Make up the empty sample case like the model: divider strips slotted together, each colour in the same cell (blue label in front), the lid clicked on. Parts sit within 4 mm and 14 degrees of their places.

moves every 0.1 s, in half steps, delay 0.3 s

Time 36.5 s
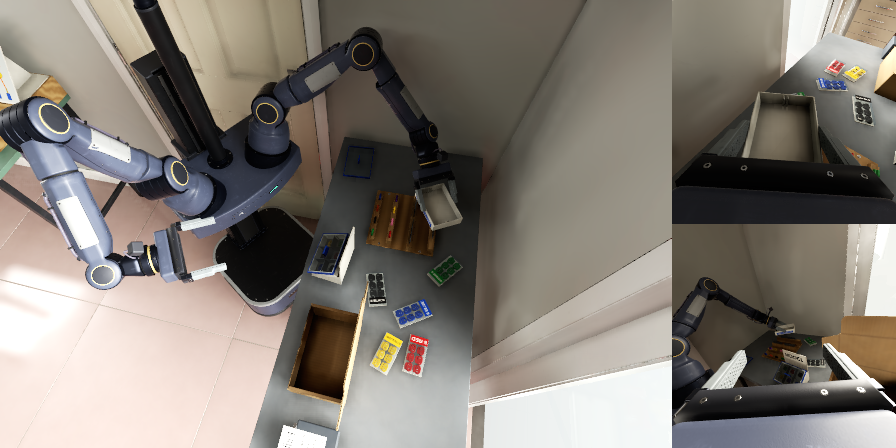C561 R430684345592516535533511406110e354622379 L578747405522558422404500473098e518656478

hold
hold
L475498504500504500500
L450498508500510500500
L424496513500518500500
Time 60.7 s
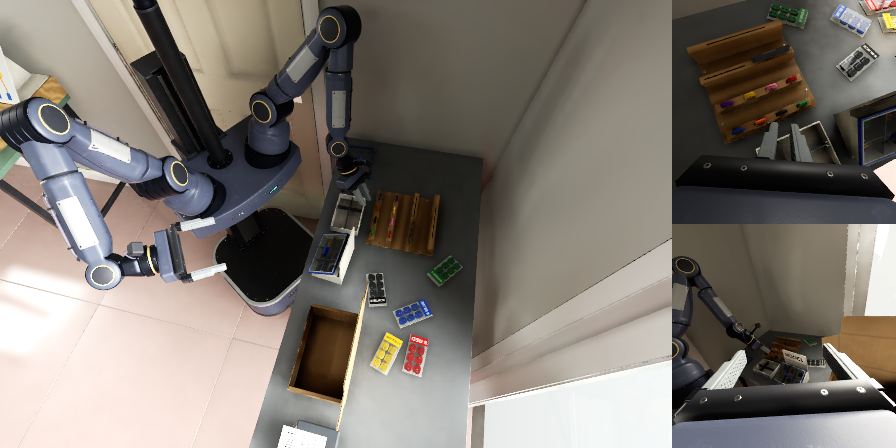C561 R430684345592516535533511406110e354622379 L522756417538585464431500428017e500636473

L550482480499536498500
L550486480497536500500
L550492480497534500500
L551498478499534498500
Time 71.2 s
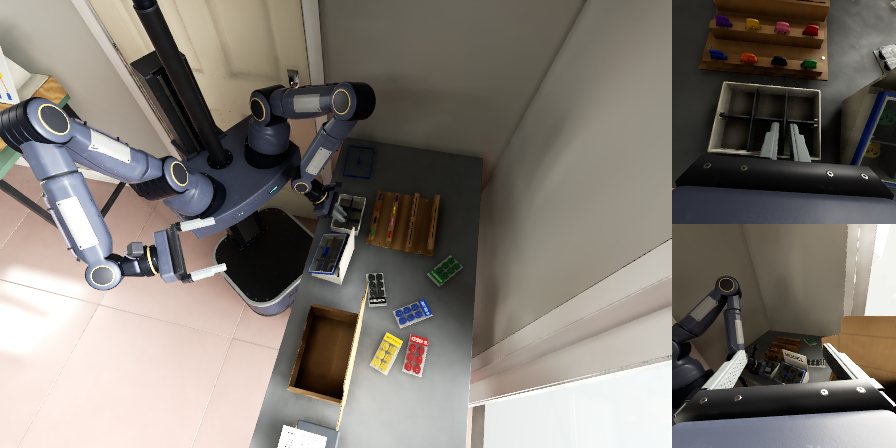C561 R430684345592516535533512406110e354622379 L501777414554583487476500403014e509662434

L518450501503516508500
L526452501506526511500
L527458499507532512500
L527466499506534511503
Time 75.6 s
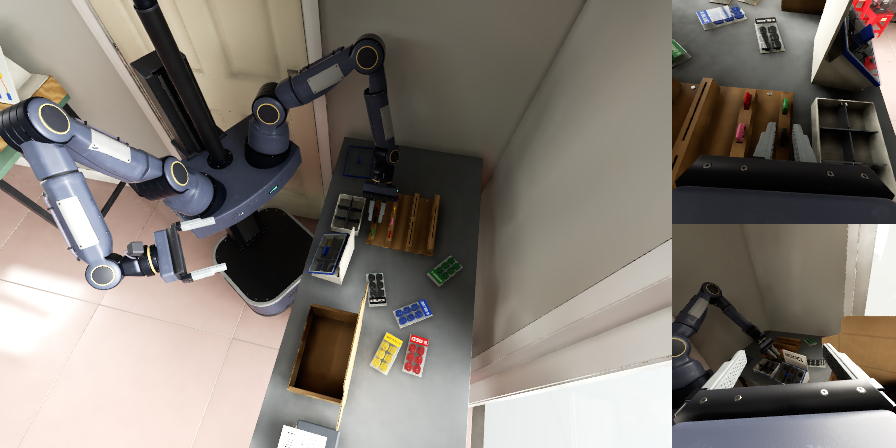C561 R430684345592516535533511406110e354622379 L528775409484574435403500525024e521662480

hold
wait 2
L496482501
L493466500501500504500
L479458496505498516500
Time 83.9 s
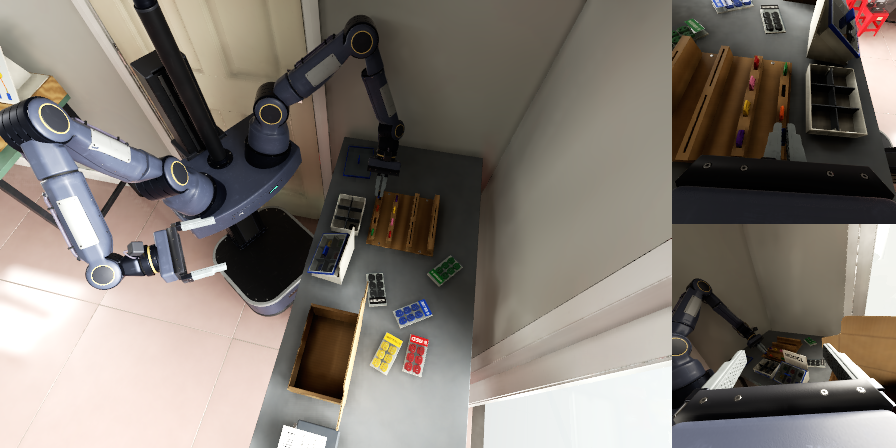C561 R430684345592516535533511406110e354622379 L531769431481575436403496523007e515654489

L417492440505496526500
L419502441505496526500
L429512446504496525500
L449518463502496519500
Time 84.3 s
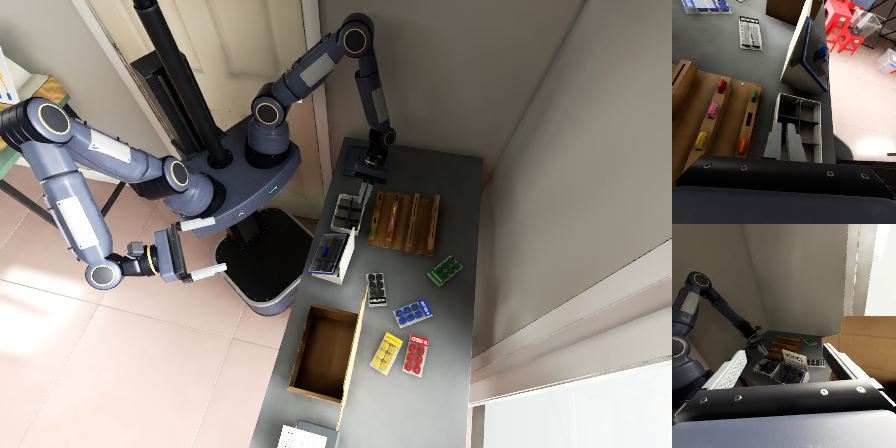C561 R430684345592516535533511406110e354622379 L514762419469572438405476519007e513648481

L469518479501498512500
L484512492
hold
L500500503500500500500
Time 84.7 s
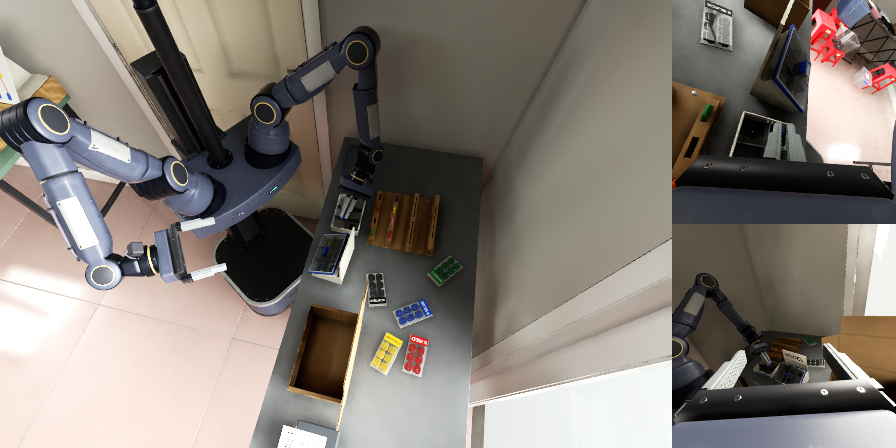C561 R430684345592516535533512406110e354622379 L499765408458568439410459515007e516653473

hold
hold
L498498501
hold
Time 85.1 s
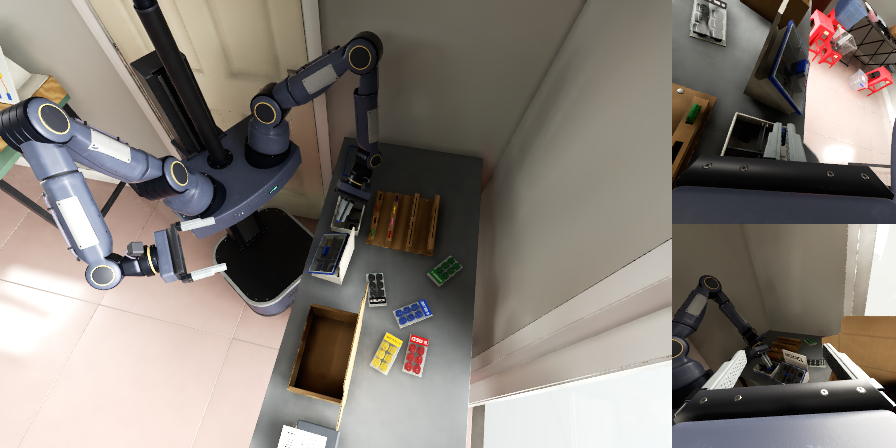C561 R430684345592516535533511406110e354622379 L497766407457567440411457515007e517655472

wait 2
L496514501
L494528502498498501500
L492534503
L492532503500500500500
L492524503
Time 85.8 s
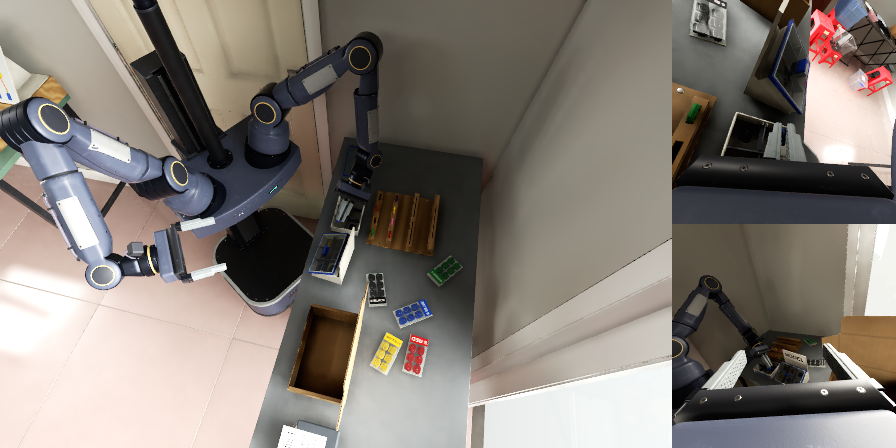C561 R430684345592516535533511406110e354622379 L497768407457567440411457515007e518656471

L494516502500500500504
L496508501
hold
hold
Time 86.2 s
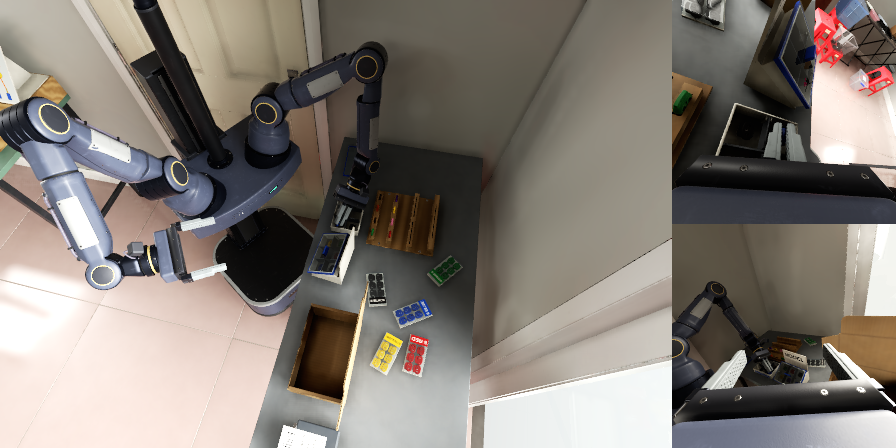C561 R430684345592516535533512406110e354622379 L496775407457567439411456515007e522663472

hold
hold
L501494502
L503490500
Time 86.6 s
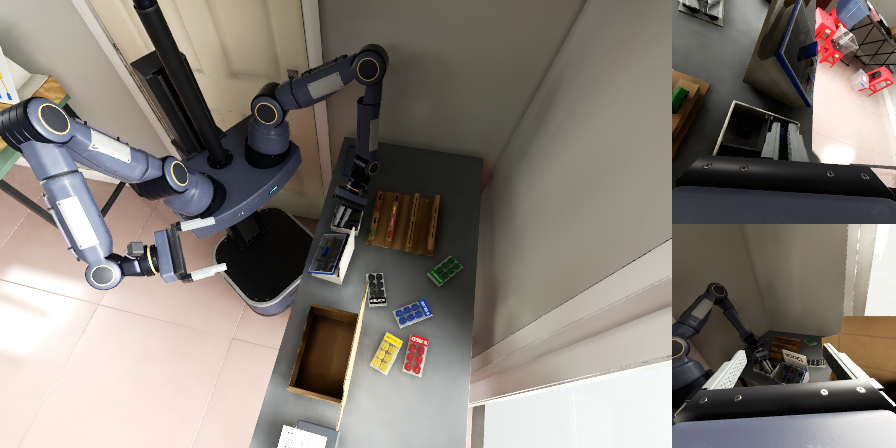C561 R430684345592516535533511406110e354622379 L495776407457567439411456515011e522664472

L503490500
L503490500
L504484499
L510478497
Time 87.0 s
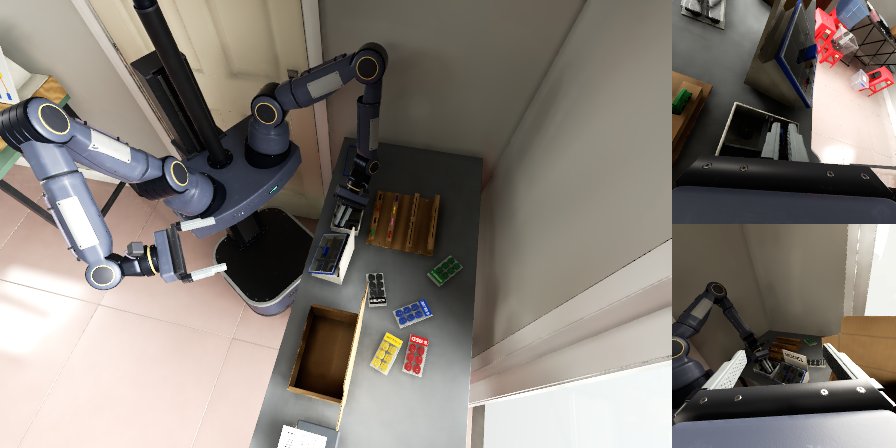C561 R430684345592516535533511406110e354622379 L496774407457567439411456514011e522663472

L522466496499502496500
L536456490499502488505
L564454481497502480500
L587460476495504474512
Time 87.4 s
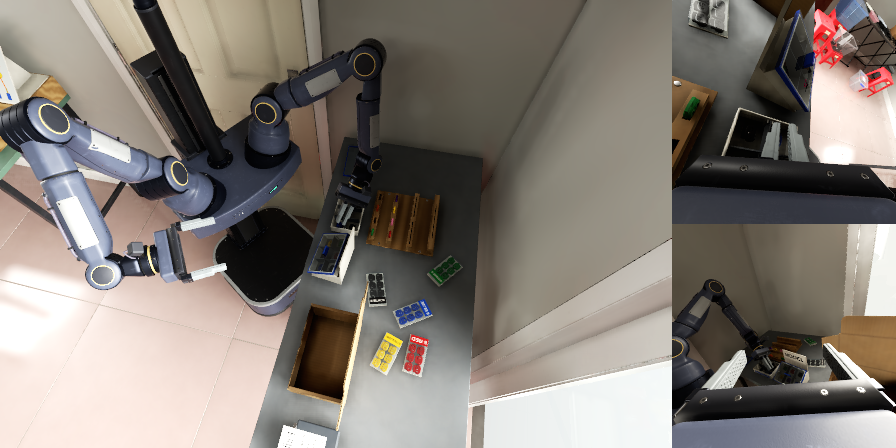C561 R430684345592516535533511406110e354622379 L498771406457567439411456515011e520660471

L599470472494506469500
L605482470493506468513
L605498470493506468500
L597510472493504470500
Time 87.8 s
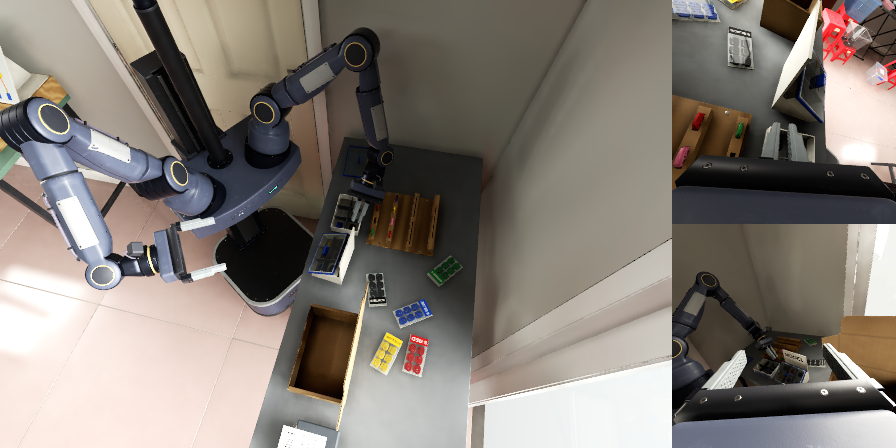C561 R430684345592516535533511406110e354622379 L514762402467571438406472518014e515651470

L570520479496502478500
L546522488498502484500
L519514495498502491500
hold
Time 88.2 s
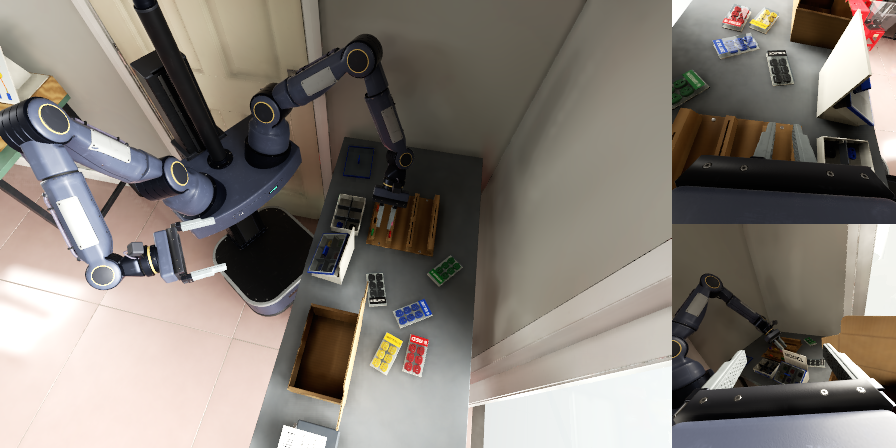C561 R430684345592516535533512406110e354622379 L536762395481574436403494523024e516654467

hold
hold
hold
hold
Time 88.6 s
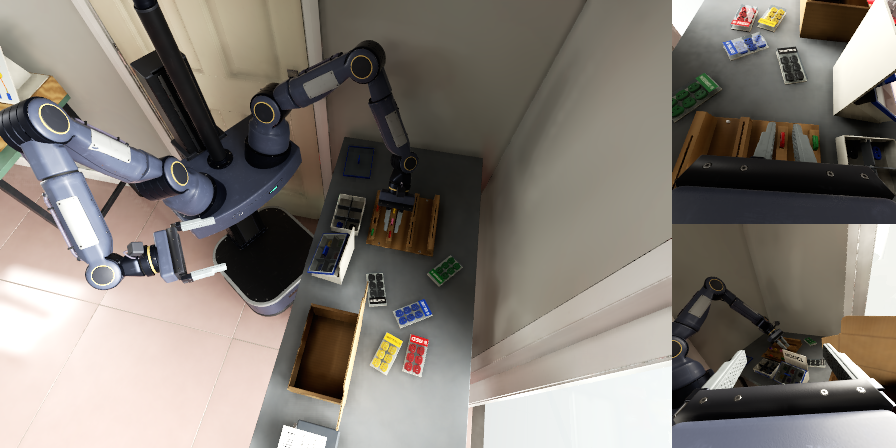C561 R430684345592516535533511406110e354622379 L540765394484575435403500524024e519658466

hold
L498516501
L500532500
L500536500
L498528501
L496516501
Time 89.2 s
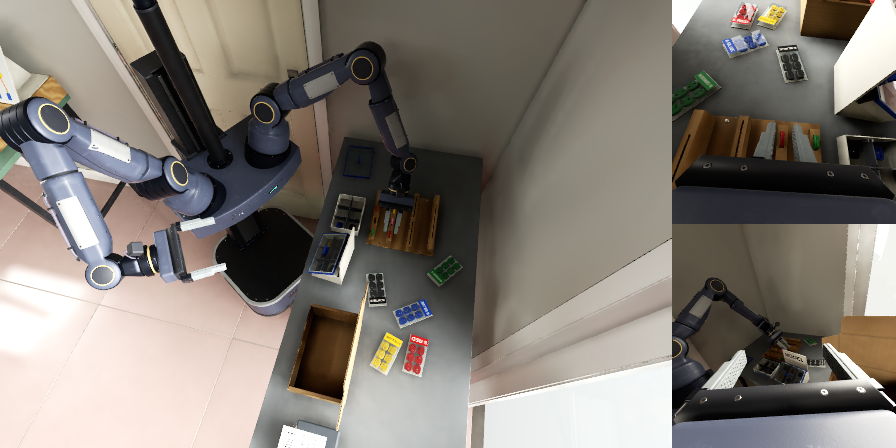C561 R430684345592516535533511406110e354622379 L540767394484575435403500524024e519659466

L498504501
L498500501
L498500501499500498484
hold
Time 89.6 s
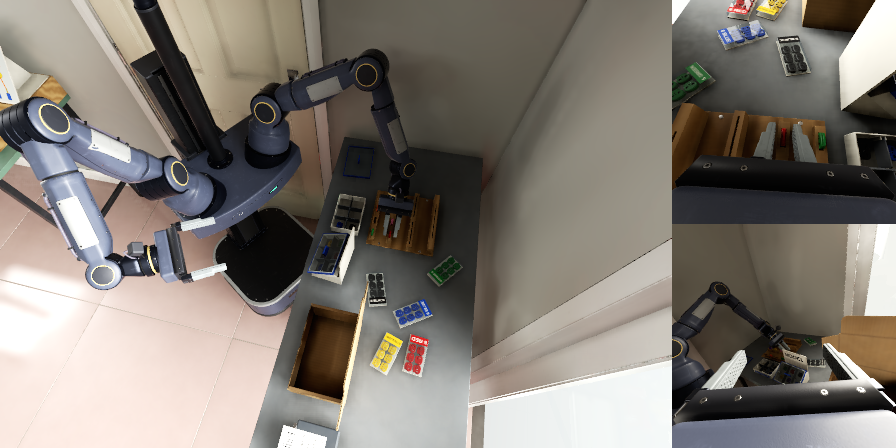C561 R430684345592516535533511406110e354622379 L540773394484574435403500524024e522664466

hold
hold
hold
hold
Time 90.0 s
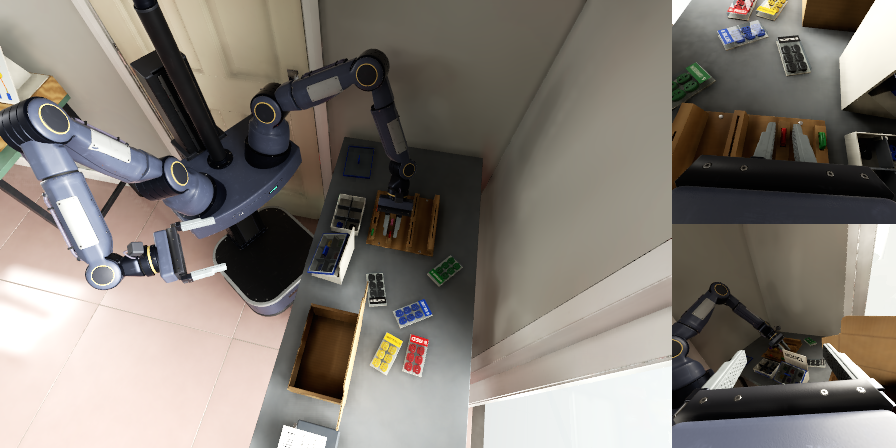C561 R430684345592516535533511406110e354622379 L540773394484574435403501524023e522664466

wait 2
L497480502500498503500
L489462509500498507500
L465454527503498518500
L443456544507496525500
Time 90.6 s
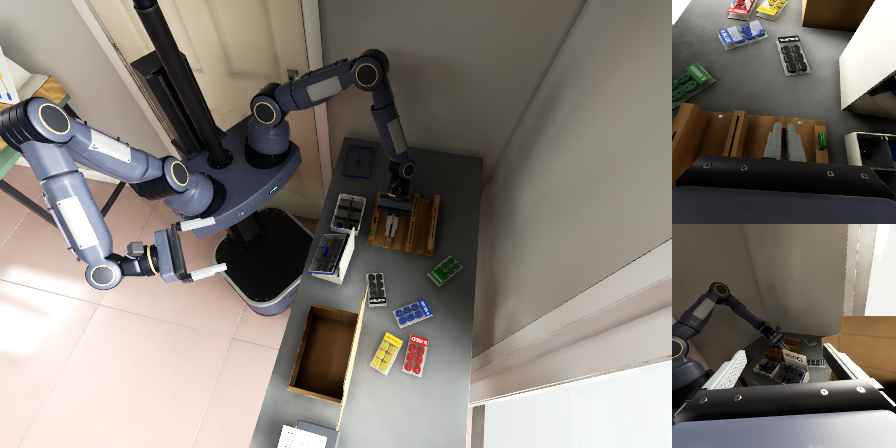C561 R430684345592516535533512406110e354622379 L539772394484574435403500524007e522664466

L427466553506494531500
L419480559507494535500
L419498559507496535500e495492526
L424512556506496531500
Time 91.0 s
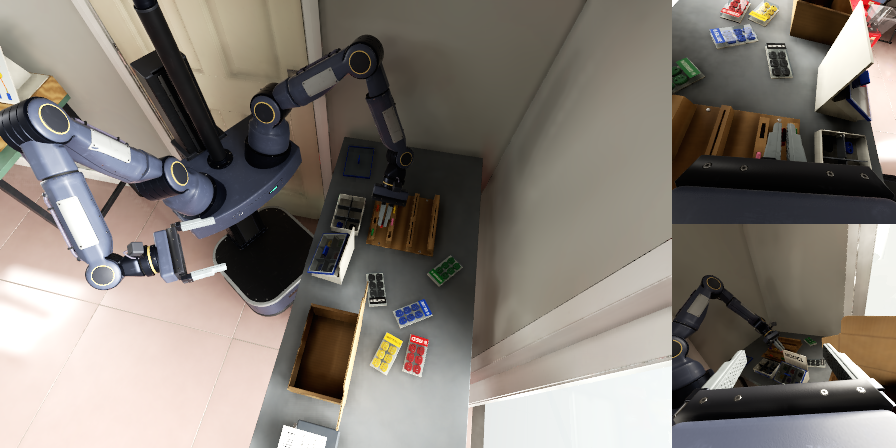C561 R430684345592516535533511406110e354622379 L531763400475573437403486521007e517655468

L443520541504496525500
L467522526503498518500
L484514512
hold
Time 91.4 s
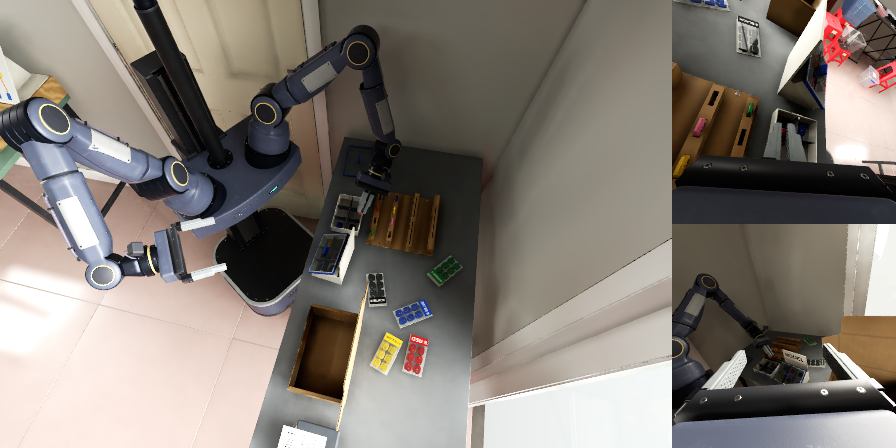C561 R430684345592516535533512406110e354622379 L514764413461568439409462515007e516652474

hold
hold
hold
hold
L494516502
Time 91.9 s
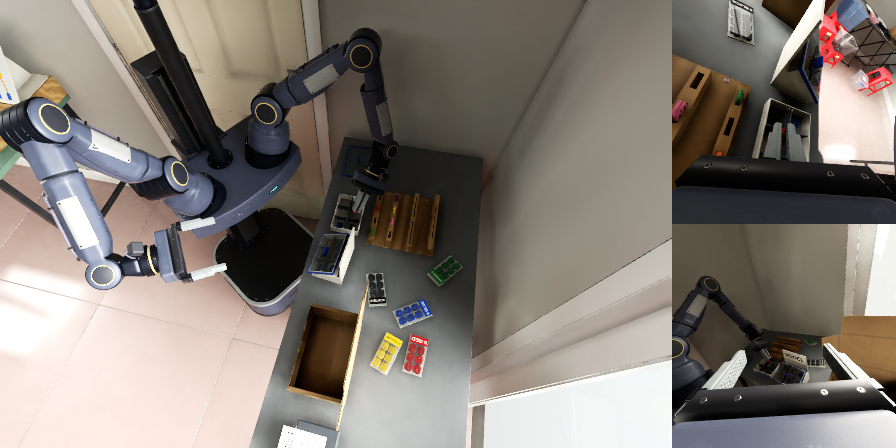C561 R430684345592516535533511406110e354622379 L511766415457567439411456515007e517655475

L490532503
L490536503
L492532503
L492526503
L494518502500500500504
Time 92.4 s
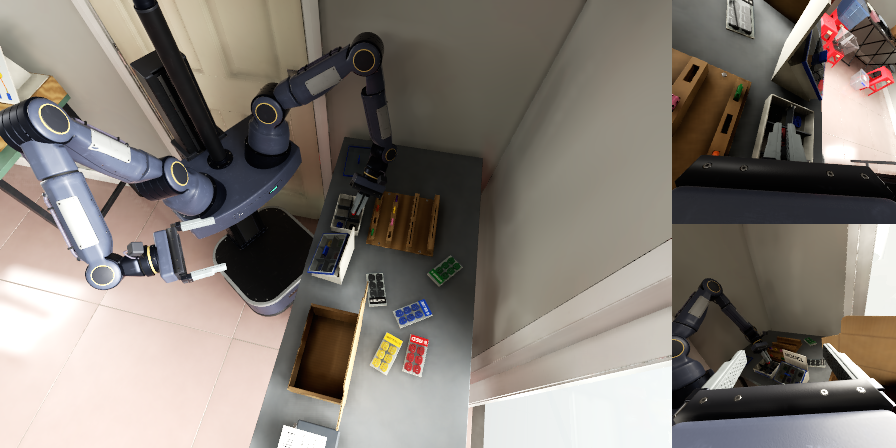C561 R430684345592516535533511406110e354622379 L510771415457567439411456515007e519658474

L497510502
hold
hold
hold
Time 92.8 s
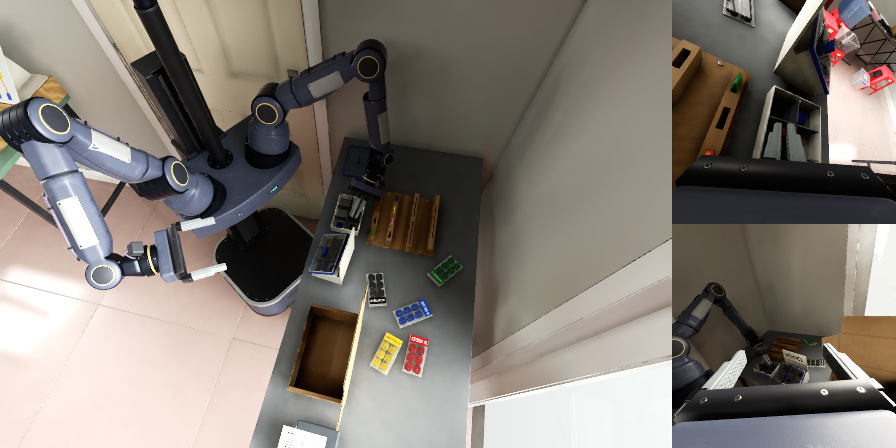C561 R430684345592516535533511406110e354622379 L509776415457567439411456515007e522663474

hold
hold
L500494500
L503490500
L504488499
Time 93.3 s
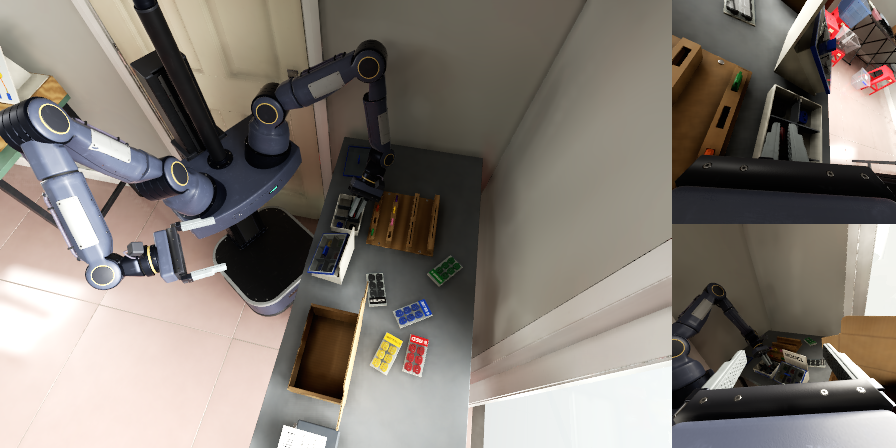C561 R430684345592516535533511406110e354622379 L509776415457567439411456515011e522663474

L504488499
L504486499
L507482500
L516468501499502498500
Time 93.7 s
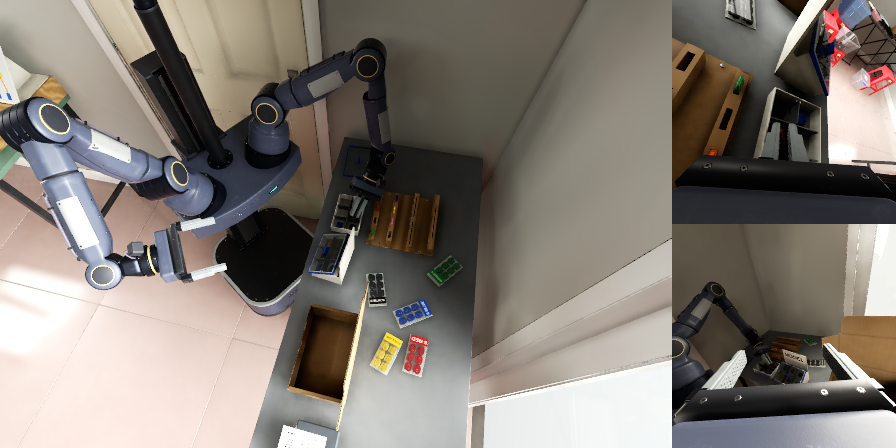C561 R430684345592516535533511406110e354622379 L510774415457567439411456514011e521662474

L529456508498502491504
L551454521495504481500
L576458533495504474512
L589468540494506469500
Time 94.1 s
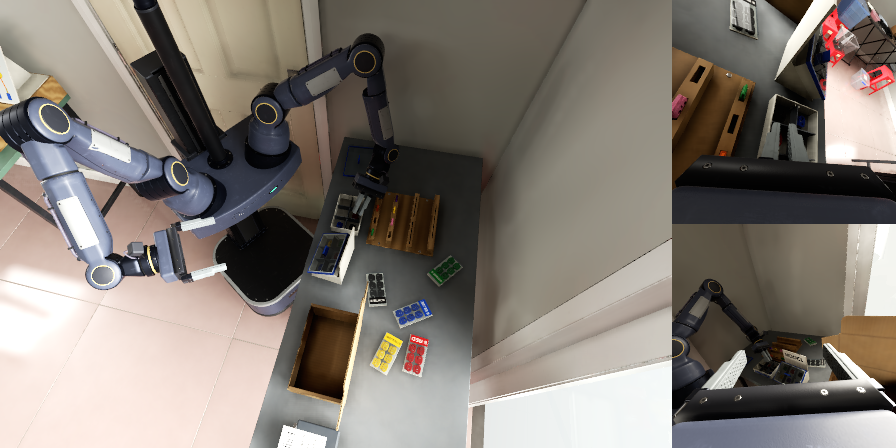C561 R430684345592516535533512406110e354622379 L513769415458567439411458516011e519658474

L597480544494506466510
L594496544493506468500
L589508540493504470500
L562518528496502478500
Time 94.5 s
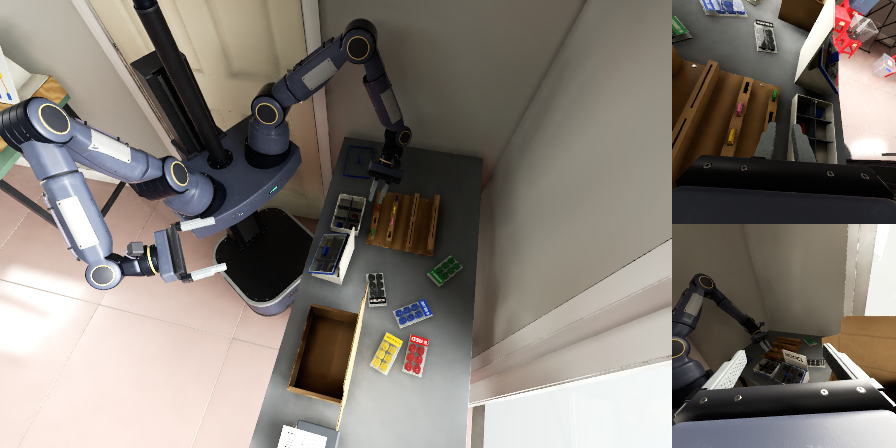C561 R430684345592516535533511406110e354622379 L530761422470572438405478520024e515651479

L539522518498502484500
L516514508498502491500
hold
hold
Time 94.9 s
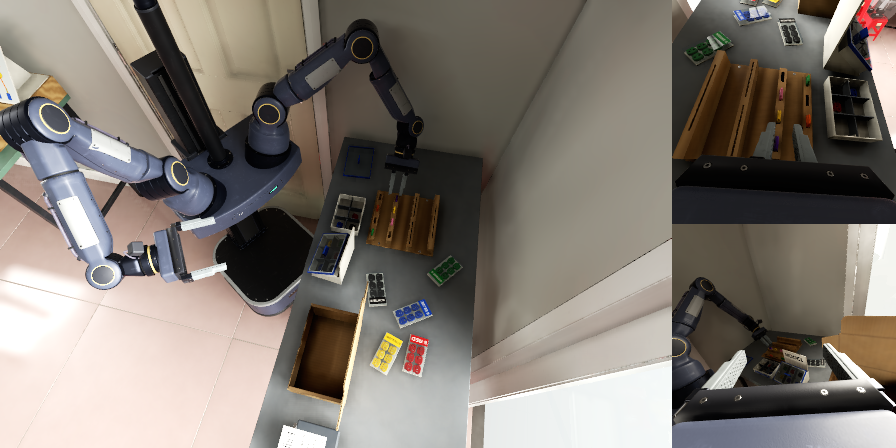C561 R430684345592516535533511406110e354622379 L547764430482574436403497524024e517654484

hold
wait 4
L498514501
L498530501
L499536498
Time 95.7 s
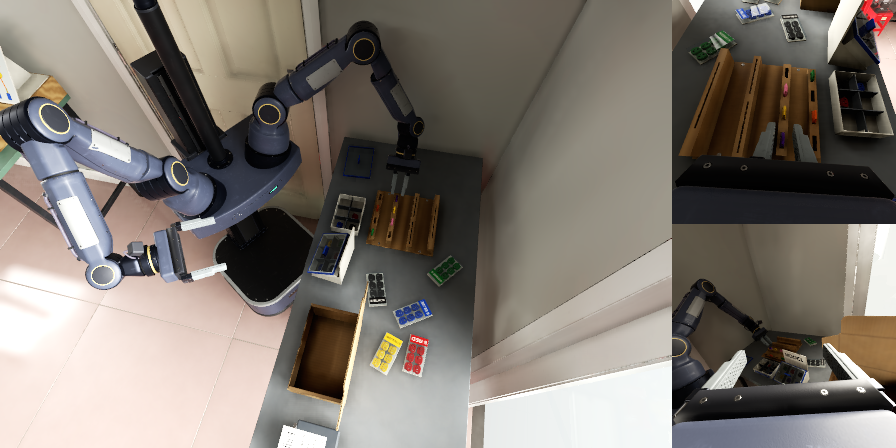C561 R430684345592516535533511406110e354622379 L549765430484574435403500524024e518656485

L500530500
L498516501
hold
hold
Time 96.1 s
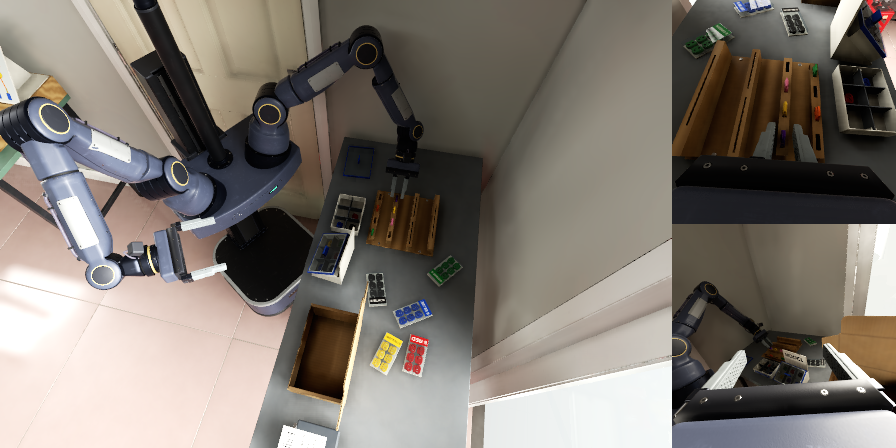C561 R430684345592516535533511406110e354622379 L549770430484574435403500524024e520660485

L498498501500498500483
hold
hold
hold
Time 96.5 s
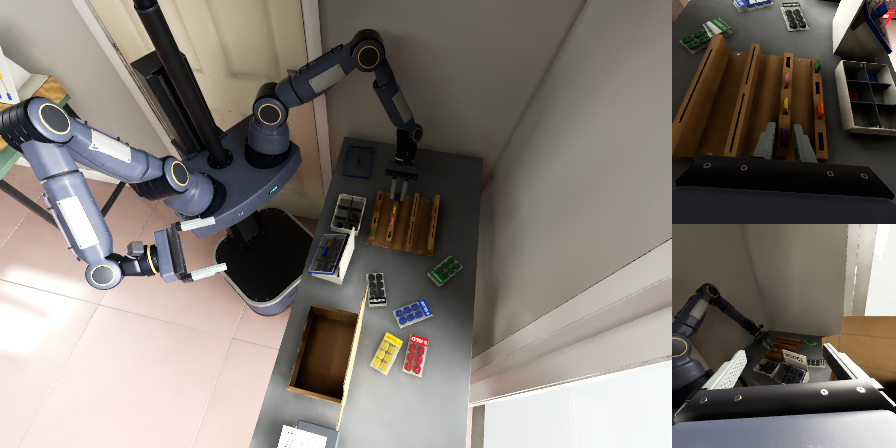C561 R430684345592516535533511406110e354622379 L549773430484574435403500524024e521662485

hold
hold
hold
hold
